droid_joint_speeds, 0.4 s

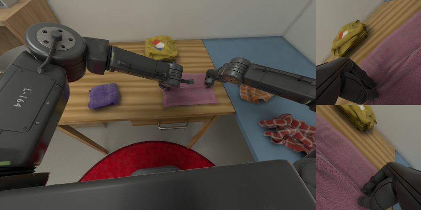R joints 70 71 -84 115 46 -57 58, 517 -297 797, 1 -1 -100, 100 -1 1, 3, tips 13 24 105, 18 39 105, 6 40 105, -10 38 102, -23 75 92. L joints 98 -1 -116 91 57 -68 105, 518 -97 798, 2 0 -100, -100 0 -2, 2, tips 13 -27 106, 19 -41 105, 3 -43 106, -11 -39 102, -23 -40 92. Torso joints 602. Base. Head -6 57. Camera 123 -9 1262, 54 -5 -84, -10 -100 0

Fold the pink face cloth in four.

[0.04, 0.03, 0.04, 0.04, 0.07, -0.03, -0.03, 1.00, 0.000, 0.004, 0.001, -0.002, -0.001, -0.001, 0.000, -0.002, 0.000, 0.000, 0.000, 0.000, 0.000, 0.000, 0.000, 0.05, 0.02, 0.04, 0.04, 0.03, -0.04, -0.02, 1.00, 0.000, 0.000, 0.000, 0.000, 0.000, 0.000, 0.000, 0.000, 0.000, 0.000, 0.000, 0.000, 0.000, 0.000, 0.000, 0.001, 0.000, 0.000, 0.000, 0.00, 0.00]
